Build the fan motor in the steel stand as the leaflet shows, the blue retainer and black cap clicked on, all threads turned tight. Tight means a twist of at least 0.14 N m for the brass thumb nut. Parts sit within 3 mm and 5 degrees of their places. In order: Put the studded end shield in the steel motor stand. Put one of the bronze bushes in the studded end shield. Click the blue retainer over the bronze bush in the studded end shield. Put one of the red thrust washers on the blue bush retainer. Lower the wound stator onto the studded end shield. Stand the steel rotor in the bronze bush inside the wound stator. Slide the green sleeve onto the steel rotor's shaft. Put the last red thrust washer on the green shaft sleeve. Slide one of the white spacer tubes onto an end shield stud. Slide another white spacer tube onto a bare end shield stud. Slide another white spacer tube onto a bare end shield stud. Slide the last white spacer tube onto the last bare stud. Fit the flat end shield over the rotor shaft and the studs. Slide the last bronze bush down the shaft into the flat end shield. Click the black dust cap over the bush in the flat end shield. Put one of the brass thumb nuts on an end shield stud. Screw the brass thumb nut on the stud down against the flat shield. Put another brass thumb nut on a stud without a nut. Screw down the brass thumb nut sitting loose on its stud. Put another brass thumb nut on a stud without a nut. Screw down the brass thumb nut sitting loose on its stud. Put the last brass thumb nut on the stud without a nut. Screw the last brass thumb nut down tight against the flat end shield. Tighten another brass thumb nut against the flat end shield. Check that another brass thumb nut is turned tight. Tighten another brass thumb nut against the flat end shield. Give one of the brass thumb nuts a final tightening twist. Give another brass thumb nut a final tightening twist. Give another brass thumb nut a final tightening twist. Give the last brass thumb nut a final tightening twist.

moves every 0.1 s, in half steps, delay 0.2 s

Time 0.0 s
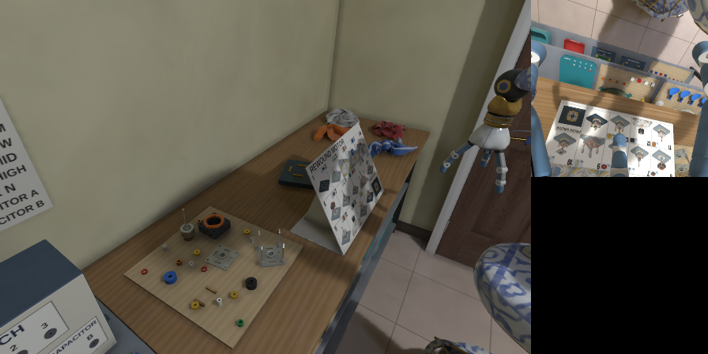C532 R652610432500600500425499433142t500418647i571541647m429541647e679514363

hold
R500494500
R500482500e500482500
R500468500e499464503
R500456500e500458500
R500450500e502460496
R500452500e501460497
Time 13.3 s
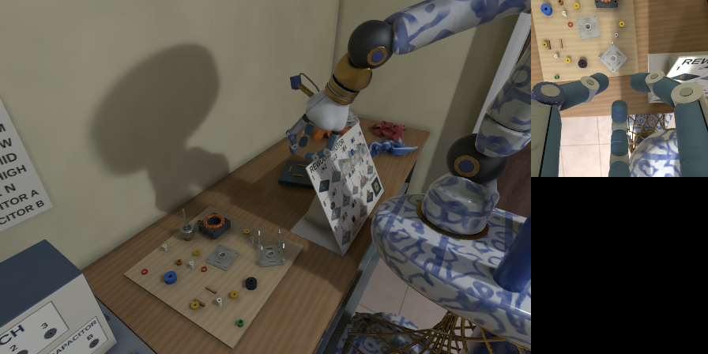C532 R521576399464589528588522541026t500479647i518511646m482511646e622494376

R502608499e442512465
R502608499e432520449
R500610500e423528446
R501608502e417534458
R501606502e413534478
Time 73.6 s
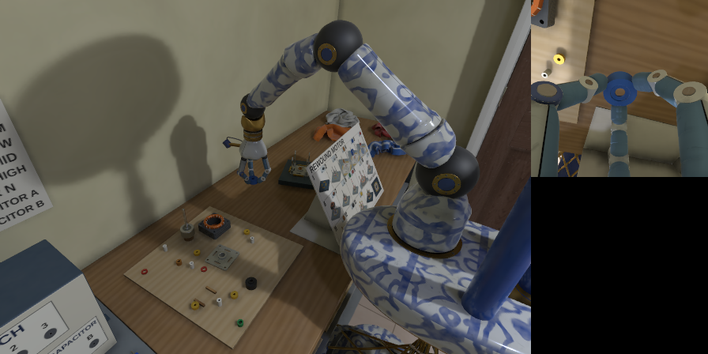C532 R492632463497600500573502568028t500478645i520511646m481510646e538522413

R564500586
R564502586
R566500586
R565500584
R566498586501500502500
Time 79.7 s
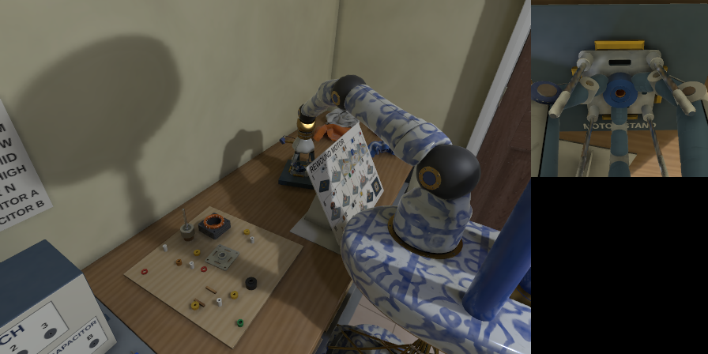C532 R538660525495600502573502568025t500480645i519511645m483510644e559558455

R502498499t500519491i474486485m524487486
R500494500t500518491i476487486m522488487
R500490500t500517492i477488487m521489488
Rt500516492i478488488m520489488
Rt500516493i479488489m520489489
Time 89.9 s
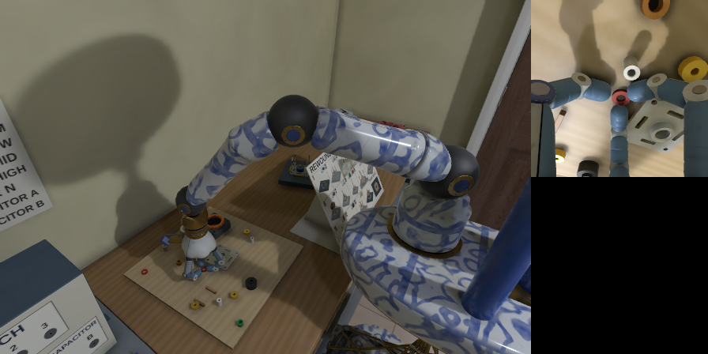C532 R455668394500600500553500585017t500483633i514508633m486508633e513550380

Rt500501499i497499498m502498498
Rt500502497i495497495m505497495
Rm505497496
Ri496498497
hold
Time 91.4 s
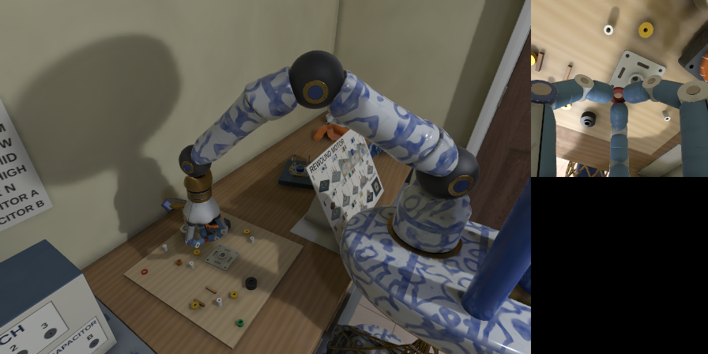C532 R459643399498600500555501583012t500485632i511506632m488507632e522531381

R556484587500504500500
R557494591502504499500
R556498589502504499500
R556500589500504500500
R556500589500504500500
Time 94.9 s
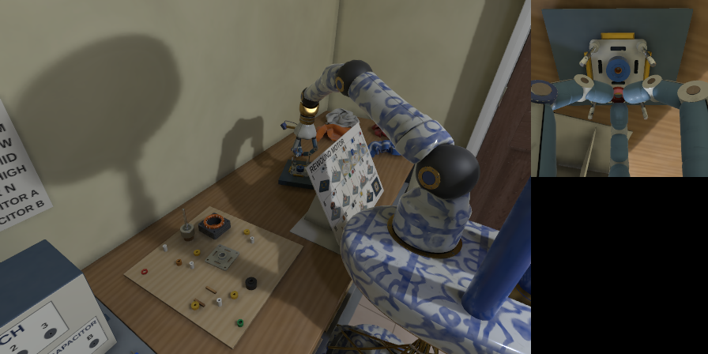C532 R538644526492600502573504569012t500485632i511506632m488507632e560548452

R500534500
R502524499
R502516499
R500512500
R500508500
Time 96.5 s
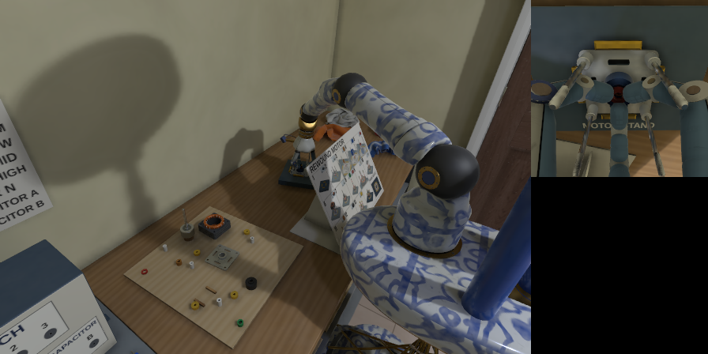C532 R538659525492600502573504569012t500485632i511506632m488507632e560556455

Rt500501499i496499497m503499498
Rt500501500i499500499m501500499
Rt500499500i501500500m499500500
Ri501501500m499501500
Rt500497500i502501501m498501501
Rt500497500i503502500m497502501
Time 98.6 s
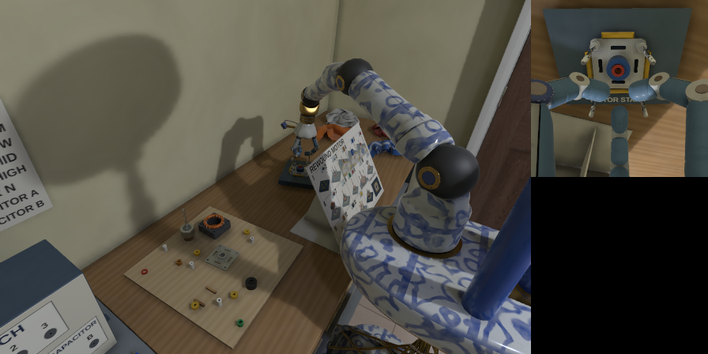C532 R538642525492600503573504569021t500481632i516509632m484510632e560547452

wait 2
Rt500500501m499500501
Rt500492506i507504506m493504506
Rt500474515i523514515m477513515
Rt500457515i539523515m461522515
Rt500452507i545526507m455526507
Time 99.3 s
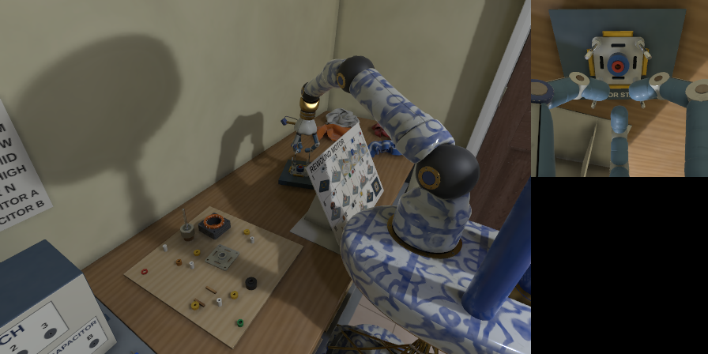C532 R538639525492600502573504569025t500479634i518510634m482510634e561545451

Rt500463500i533519500m467519500
Rt500479497i518510497
Rt500492498m494504498
hold
R499496498t500505500i498499500m502499500
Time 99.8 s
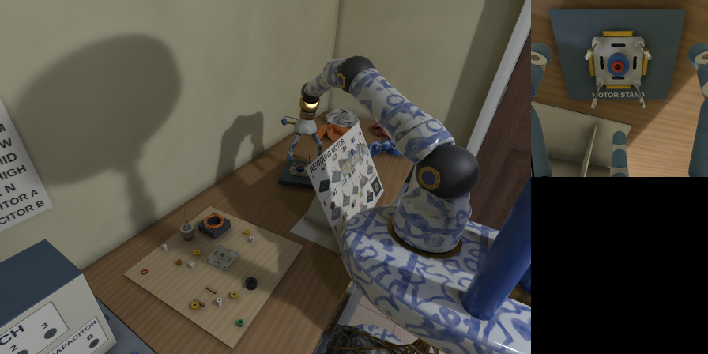C532 R538639525492600502573504569142t500420647i569540647m431540648e561545451

R496480493500498500500t500513500i493496500m507496500
R489464485500496500500t500513500i490494500m510494500
R467472463500488500500t500509499i491495499m509495499
R445488440499482498500t500506499i491495499m509495499
R433498425501480497500t500504500i492495500m508495500
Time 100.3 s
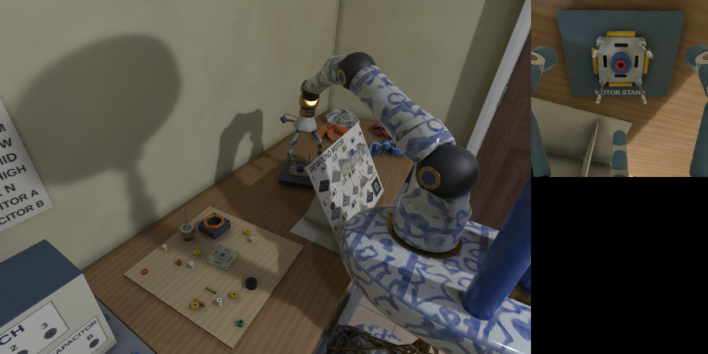C532 R537635524492600502571504570128t500430647i564537647m437537647e560542449

R431502419501478497500t500504500i495497500m504497500
R432502421499478498500t500501501i495497501m505497501
R428504422499478496500t500513502i477487499m523487499
R430504420499478496500t500501500i499500500m501500500
R430504420499478498500t500504500i497498500m503498500
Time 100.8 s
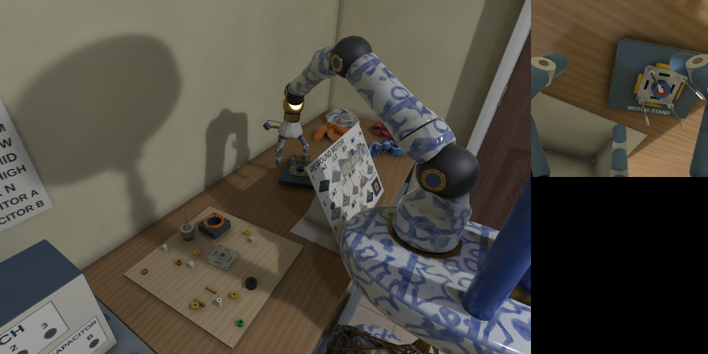C532 R522634506493600502558502581108t500437646i553531647m446531647e552531437

R429504418499476498500t500496499i511506500m489506500
R430502422501478497500
R430502422501478497500m495503499
R429504418499476498500
R430504420499478498500
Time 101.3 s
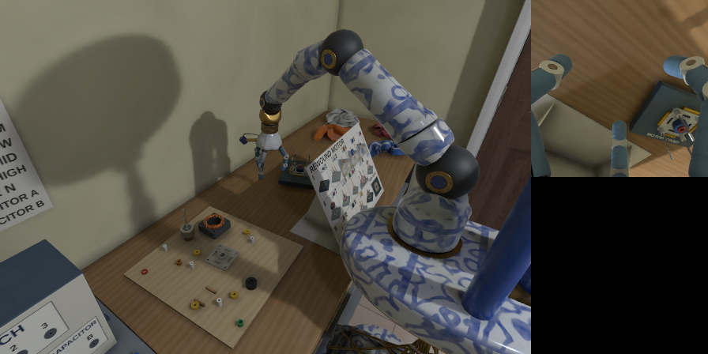C532 R500636482495600502538500593100t500441647i550529647m450529647e543527426

R430504422499478498500
R430504420499478498500
R430504420499478498500
R430502420499478498500
R432504421499478498500
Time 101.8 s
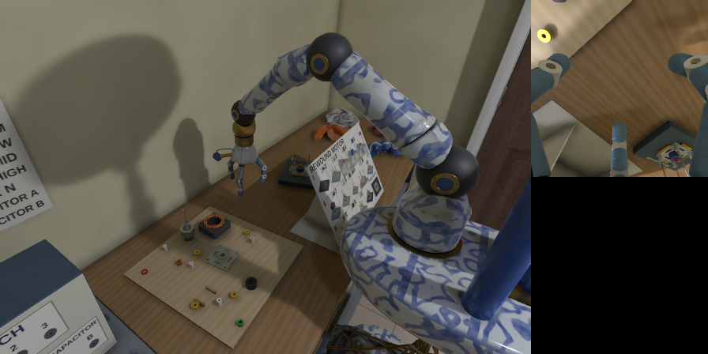C532 R481637459497600501516499599104t500440647i552530647m448530647e534528415

R433512423499478498500
R436522428500478500500
R453542446500480500500
R472556467498484501500
R487552485498490501500
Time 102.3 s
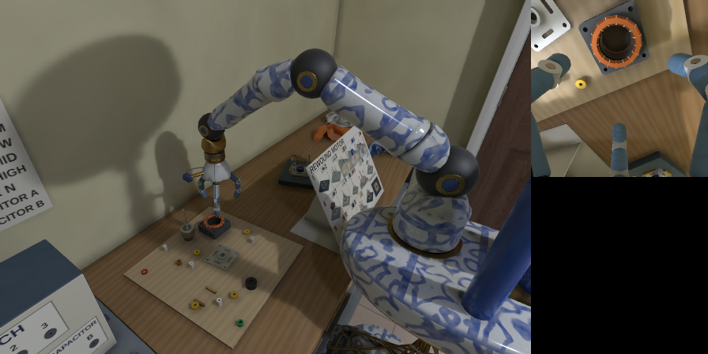C532 R462640437499600500495499600104t500440647i552530647m448530646e524535405

R495538497
R500522500
hold
hold
hold
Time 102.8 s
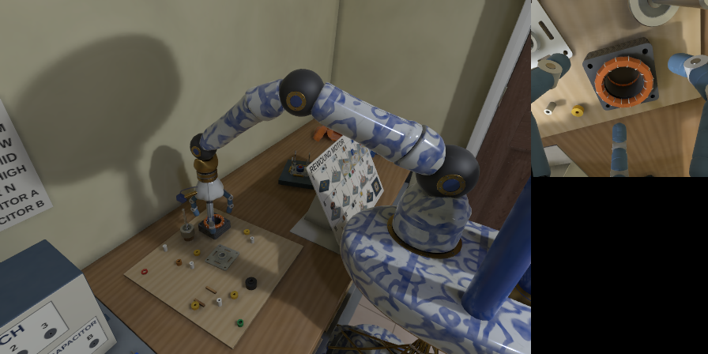C532 R458652433500600500487500599104t500440647i552530647m448530646e520544405

hold
R502506499
R502514499
R501518497
R501516497
R500516500
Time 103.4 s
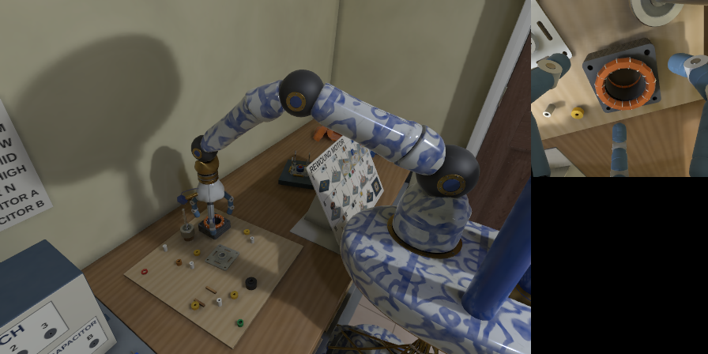C532 R458653433500600500487500599104t500440647i552530647m448530646e520544405

R500518500
R500520500
R500518500
R500514500
R500512500
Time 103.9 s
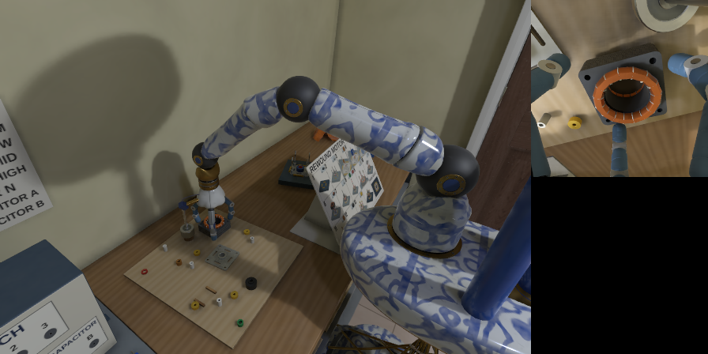C532 R458658433500600500487500599104t500440647i552530647m448530646e518547406

R500508500
hold
hold
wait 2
Rt500506500i497498500m505497500
hold
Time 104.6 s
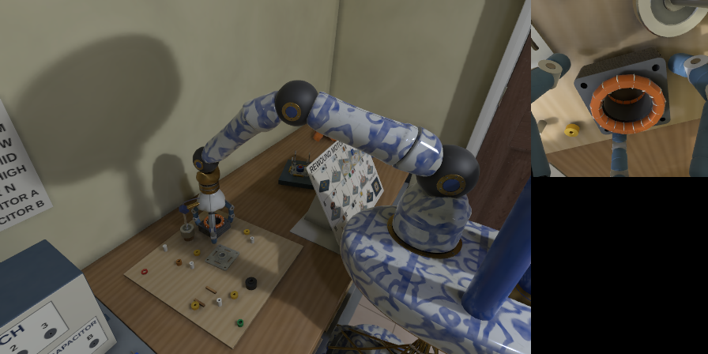C532 R458661433499600500487500599104t500440647i552530647m448530646e518549406

Ri497498500m505497500
Ri496498500m505497500
Rm501500500
Rt500501500i496498500
Rt500502500i496498500
Rt500503500
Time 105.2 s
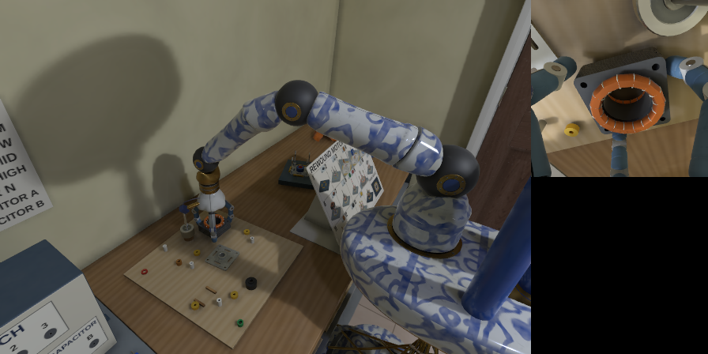C532 R458661433499600500487500599093t500446647i548527647m453527646e518549406

Rt500503500i501500500
Rt500504500
Rt500504500
Rt500504500
Rt500500499
Rt500515497i480489497m521488497
Rt500531492i461478488m540476488
Rt500542485i449471476m551470476
Rm550470477
Ri452471477
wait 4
R501496502
hold
hold
R500474500500498500500
R503448501m548469477
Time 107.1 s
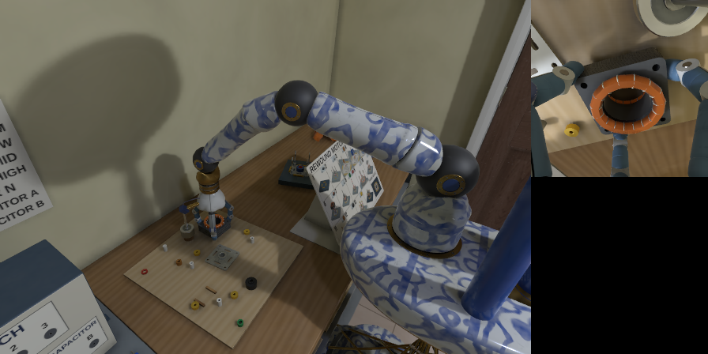C532 R458661433500600500487500599083t500454646i544526647m456527646e518549406

R503420503500496500500
R509396510500494500500
R522392522500494500500
R533400537502492499500e543438515
R550418555502492499500
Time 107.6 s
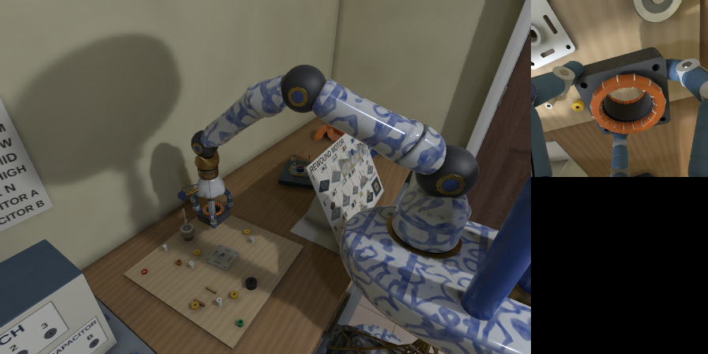C532 R459646434500600499484501599083t500454646i544526647m456527646e522539405

R560440567500494500500
R569462576500494500500
R572480579499492498500
R572488579499492498500
R572492579500494500500
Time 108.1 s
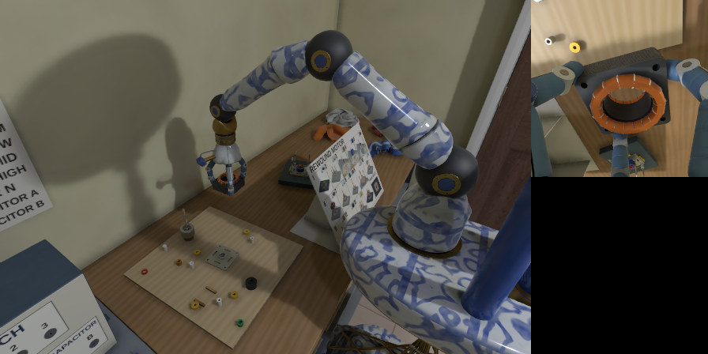C532 R473628449499600500477500597083t500454646i544526647m456527646e534526412

R572492579502494499500
R572494579502492499500i452470476m548468476
R570494578502492499500
R572494579502494499500
R575494581502494499500
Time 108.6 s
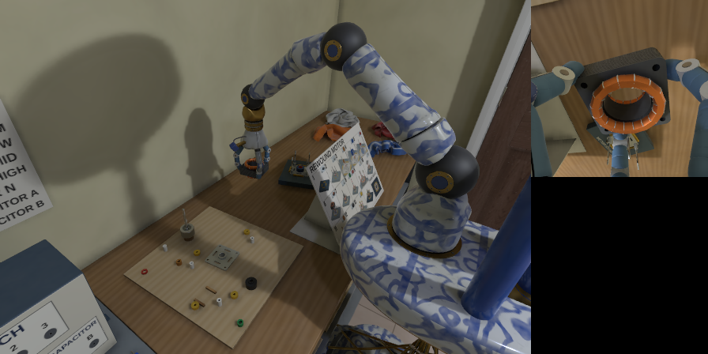C532 R493628472499600499470500595083t500454646i543526647m456527646e544524423

R574494579500494500500
R572492579500492500500
R570492580502492499500
R572494579502494499500i453469477
R572494578502494499500
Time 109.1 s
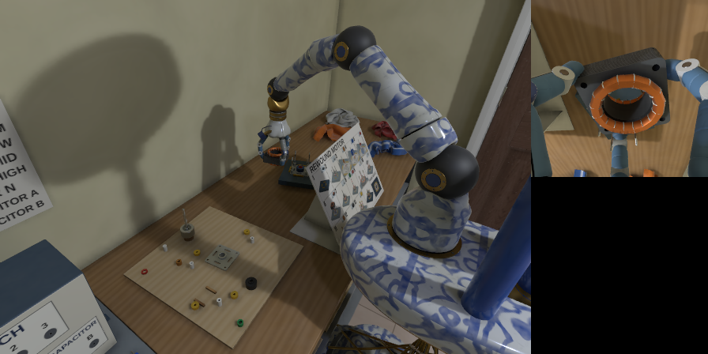C532 R513628494499600499463501593083t500454646i543526647m456527646e553527435

R572494578502492499500
R569496574502494499500
R557510564503494501500
R540526546
R523532524502498499500
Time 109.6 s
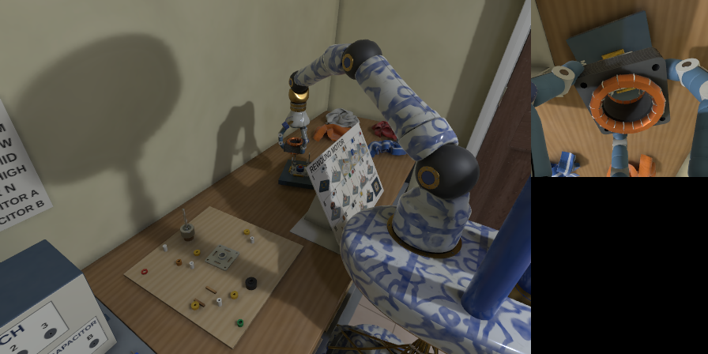C532 R533628517500600499457501590083t500453646i544526647m456527646e563536447

R506530506502498499500
R500514500
R499500498t500540486m547467477
hold
hold
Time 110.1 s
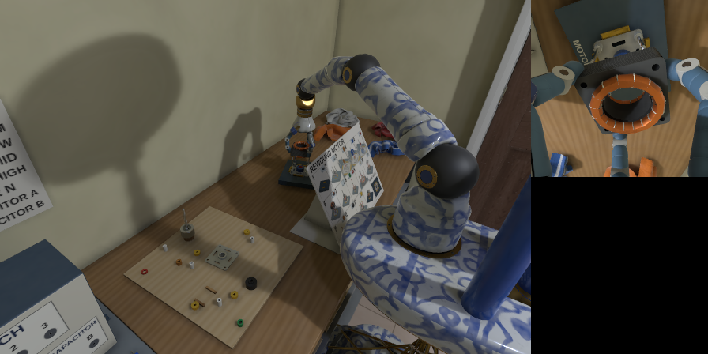C532 R539637523500600499454500589083t500453646i544525647m456526646e565544452

hold
R501494497501498502500
R503496497
R502500499501498502500
R500502500
R501504497
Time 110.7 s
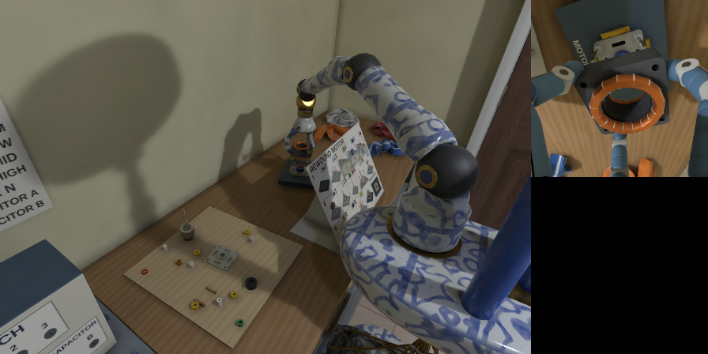C532 R539637523499600500453500589083t500453646i543525647m455526646e565544452

R501502497
R500502500
R500504500
R499508498i454468477
R499512498
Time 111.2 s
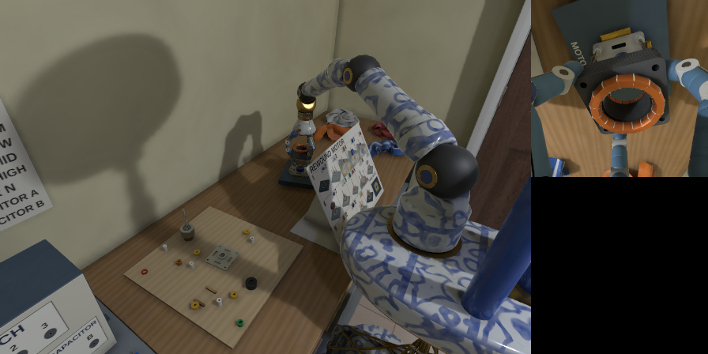C532 R539640523499600500453500588083t500453646i543525647m455526646e565545453

R500520500
R502530499
R502532499
R499528498
R499520498
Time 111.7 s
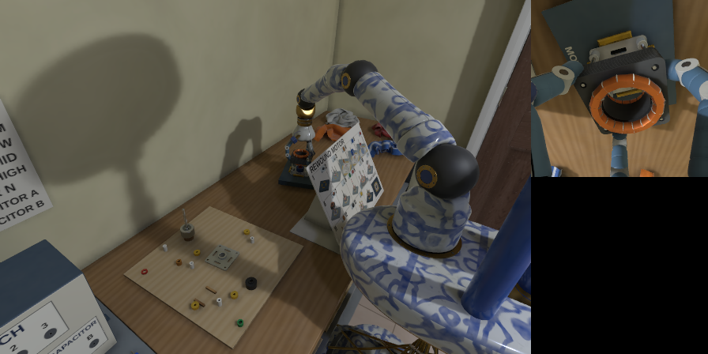C532 R539647523499600500453500588083t500453646i543525647m455526646e565549454

R500514500
R500506500
R500502500
hold
hold
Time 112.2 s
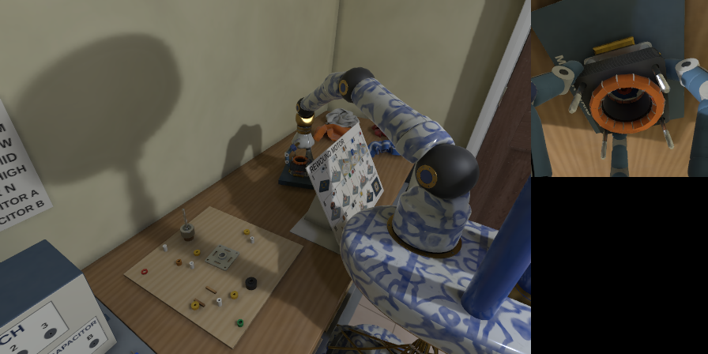C532 R539654523499600500453500588083t500453646i543525647m455526646e564553456

R501500497t500532491i463476486m538475486
Rt500511498i487491498m514491498
Rt500499500i500500501m500500501
Rt500499500i501500500m499500500
Rt500498500i501500500m499500500
R500500500t500498500i501500500m499500500
Rt500493500i504502500m496502500
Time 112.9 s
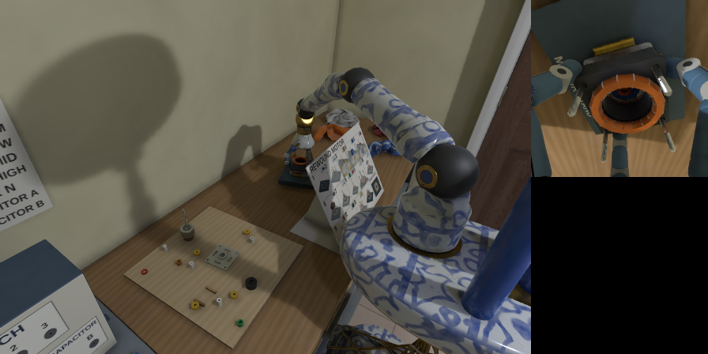C532 R539655523499600500453499588088t500451646i546527647m453528647e564553456

Rt500492501i507503500m494503500
Ri505502500m495502500
Ri501501499m499500500
Rm501499500
Rm502499500
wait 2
R500478500t500505500i495497501m504498500
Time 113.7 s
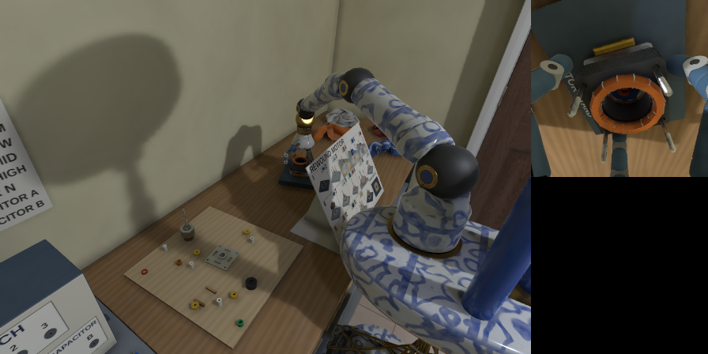C532 R539655523499600500453499588101t500442647i550529646m449530647e564553456

R500454500t500511500i490494501m509495500
R499430496i489494500m510494500
R493416492t500507500i490494500m510494500
R481412481t500505500i490494500m510494500
R465416465t500509500i490494500m510494500
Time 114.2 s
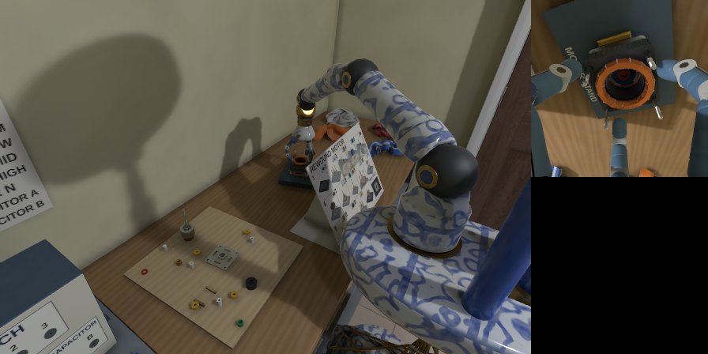C532 R538643523498600500453499588080t500452647i541524647m458524647e565547454

R448436450t500512500i489494500m511494500
R434460440t500513500i489493500m511494500
R428480435t500513500i489493500m511494500
R427492431t500513500i490494500m511494500
R424496428t500506500i495497500m505497500
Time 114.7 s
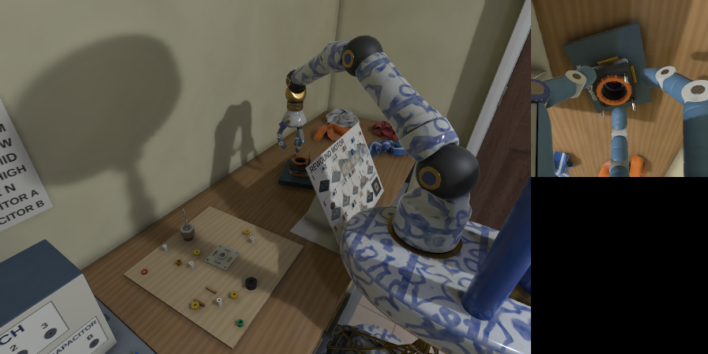C532 R527626512499600501453499588050t500465647i527516647m472516647e561532444

R424498428t500506499i496498499m505497499
R426500429t500504498i495497498m504497498
R426500429t500509496i489494495m510494495
R426500429t500501500i498499500m501499500
R424498430t500504499i495497498m506497498
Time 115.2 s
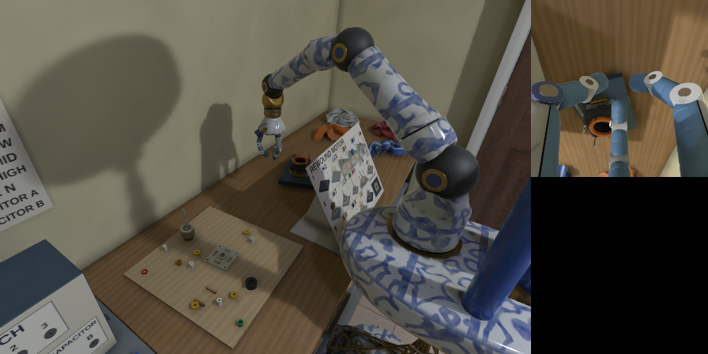C532 R504625490499600500453499588023t500479646i516509646m483510646e551527433

R424498430t500497502i506503502m496503502
R426500429i505503502m496502502
R424500430
R424500430t500499501m498501501
R426500429
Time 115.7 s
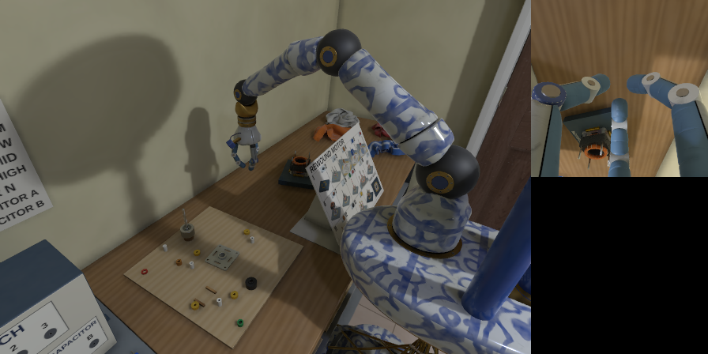C532 R483625470499600500453500588022t500480646i516509646m484509646e541527424

R426498429
R426498429
R426500429500500500500
R426500429
R424500430
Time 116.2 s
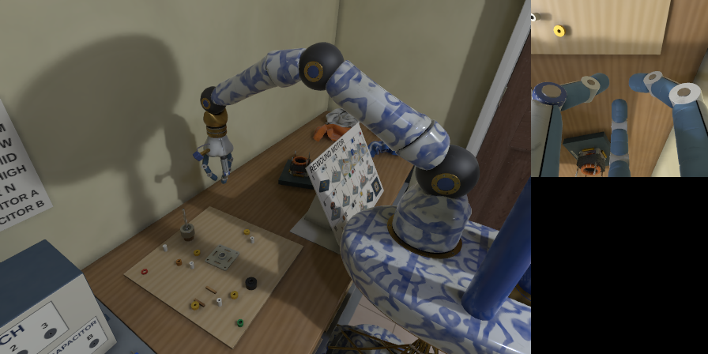C532 R462625450500600500453500588024t500480647i517510647m483510646e530532414

R425500432
R428502433
R441512443
R457524459
R474532477
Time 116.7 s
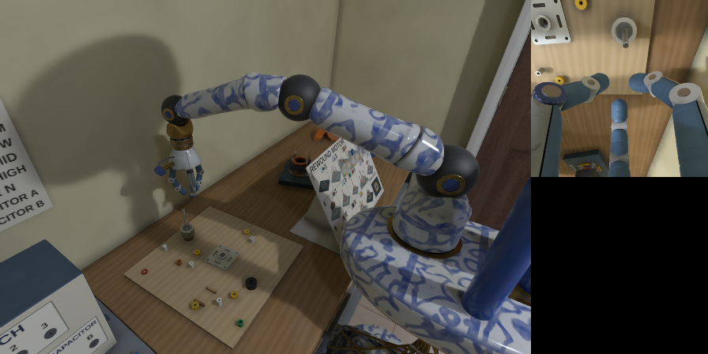C532 R444625433500600500453500588024t500480647i517510647m483510646e519546406

R489532493
R497520499
hold
hold
hold
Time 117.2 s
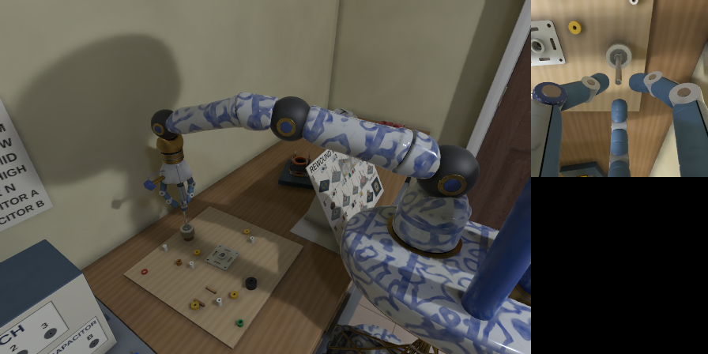C532 R437632427500600500453500588024t500480647i517510647m483510646e515557403

R500506500
R501512497
R501516497
R501516497
R501520497
